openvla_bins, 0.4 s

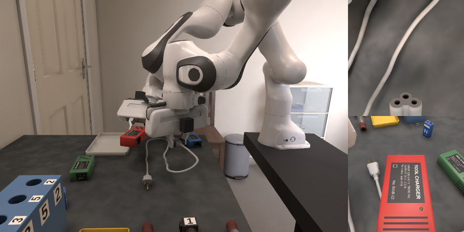R -105 44 806, -22 80 -56, -96 -9 25, 50. L 11 77 735, -1 96 26, 82 -14 55, 24. Camera 354, 2 -97 -26

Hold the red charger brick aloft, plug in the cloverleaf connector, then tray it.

146 119 149 127 171 139 127 93 122 117 128 72 113 0
